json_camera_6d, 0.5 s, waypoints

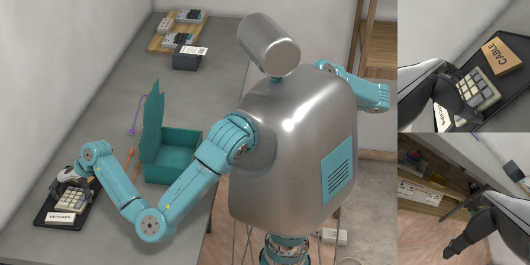R 266 22 2325, 0 84 54, -77 -35 53, 96, tips 15 -12 123, 21 106 124, 4 106 125. L -393 202 1858, 1 84 54, 97 12 -19, 87, tips 15 8 124, 21 -94 126, 4 -94 125. Base. Camera 2026, 1 -84 -54
{"right": {"position": [0.266, 0.022, 2.325], "rotation": [-0.638, 0.416, -0.649, -0.770, -0.349, 0.534], "gripper": 0.096, "thumb": [0.015, -0.012, 0.123], "index": [0.021, 0.106, 0.124], "middle": [0.004, 0.106, 0.125]}, "left": {"position": [-0.393, 0.202, 1.858], "rotation": [0.228, -0.530, 0.817, 0.974, 0.119, -0.194], "gripper": 0.087, "thumb": [0.015, 0.008, 0.124], "index": [0.021, -0.094, 0.126], "middle": [0.004, -0.094, 0.125]}, "base": [0.000, 0.000, 0.000]}

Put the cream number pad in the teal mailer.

{"right": {"position": [0.266, 0.022, 2.326], "rotation": [-0.638, 0.416, -0.648, -0.770, -0.348, 0.534], "gripper": 0.096, "thumb": [0.015, -0.012, 0.123], "index": [0.021, 0.106, 0.124], "middle": [0.004, 0.106, 0.125]}, "left": {"position": [-0.388, 0.176, 1.839], "rotation": [0.270, -0.537, 0.799, 0.963, 0.150, -0.225], "gripper": 0.067, "thumb": [0.016, -0.028, 0.124], "index": [0.020, -0.075, 0.126], "middle": [0.004, -0.082, 0.124]}, "base": [0.000, 0.000, 0.000]}
